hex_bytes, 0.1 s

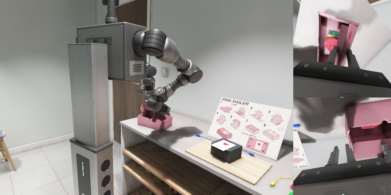R 149 394 1251, 45 51 73, -87 9 48, 22. L 51 381 1420, 15 96 22, 52 -27 81, 31. Base. Camera 542, 0 22 98, 100 -2 0

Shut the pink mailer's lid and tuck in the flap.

8277CE7F57CF89B763CC880A7AD82D72B80F803B7D800800800
